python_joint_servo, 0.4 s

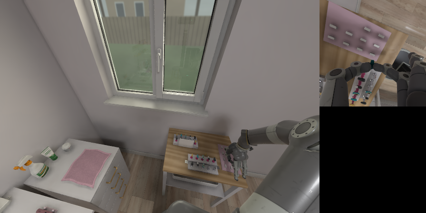R joints 32 38 17 109 -30 42 139, 545 -165 98, -1 -1 -100, -89 -45 2, 3, tips 0 -16 158, 30 104 172, 0 11 160, -30 110 169. Torso joints 768. Base. Camera 21 187 891, 74 28 -62, 35 -94 0
arm.servo_j([0.559, 0.666, 0.291, 1.908, -0.519, 0.727, 2.431])
arm.gripper.move(0.003)
arm.move_thumb(0.000, -0.016, 0.158)
arm.move_index(0.030, 0.104, 0.172)
arm.move_middle(0.000, 0.011, 0.160)
arm.move_ring(-0.030, 0.110, 0.169)
torso.move(0.768)
base.move(0.000, 0.000, 0.000)

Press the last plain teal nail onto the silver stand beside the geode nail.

arm.servo_j([0.519, 0.577, 0.392, 2.126, -0.614, 0.616, 2.284])
arm.gripper.move(0.000)
arm.move_thumb(0.000, -0.009, 0.154)
arm.move_index(0.030, 0.098, 0.175)
arm.move_middle(0.000, -0.004, 0.152)
arm.move_ring(-0.030, 0.108, 0.169)
